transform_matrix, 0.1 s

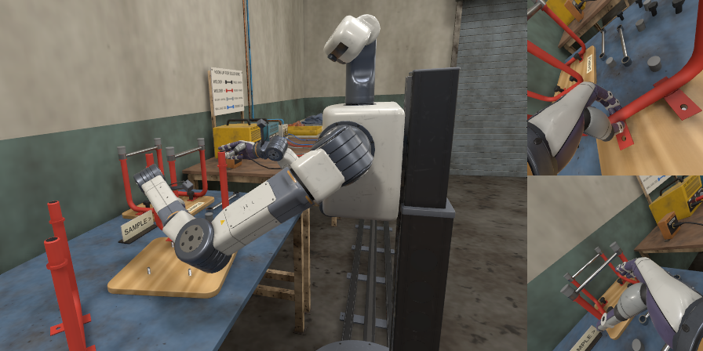R 570 -232 980, 85 46 -25, 50 -86 11, 96, tips 15 -12 123, 21 106 124, 4 106 125, -13 107 122, -28 104 102. L 603 53 783, -2 0 -100, -21 98 1, 16, tips 15 -30 124, 23 -61 125, 7 -61 125, -10 -43 56, -22 -42 51. Base. Camera -2 869 1201, 33 -91 -25, -94 -33 -4
right matrix: 0.163 0.495 0.853 0.570 0.215 -0.862 0.459 -0.232 0.963 0.109 -0.247 0.980; gripper: 0.096; thumb: 0.015 -0.012 0.123; index: 0.021 0.106 0.124; middle: 0.004 0.106 0.125; ring: -0.013 0.107 0.122; little: -0.028 0.104 0.102
left matrix: -0.979 -0.205 -0.020 0.603 -0.205 0.979 0.005 0.053 0.019 0.009 -1.000 0.783; gripper: 0.016; thumb: 0.015 -0.030 0.124; index: 0.023 -0.061 0.125; middle: 0.007 -0.061 0.125; ring: -0.010 -0.043 0.056; little: -0.022 -0.042 0.051
base: 0.000 0.000 0.000

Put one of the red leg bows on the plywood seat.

right matrix: 0.163 0.495 0.854 0.570 0.215 -0.862 0.459 -0.232 0.963 0.109 -0.247 0.980
left matrix: -0.978 -0.206 -0.021 0.603 -0.206 0.979 0.005 0.053 0.019 0.009 -1.000 0.785; gripper: 0.002; thumb: 0.019 -0.052 0.116; index: 0.022 -0.050 0.122; middle: 0.006 -0.050 0.119; little: -0.021 -0.041 0.051
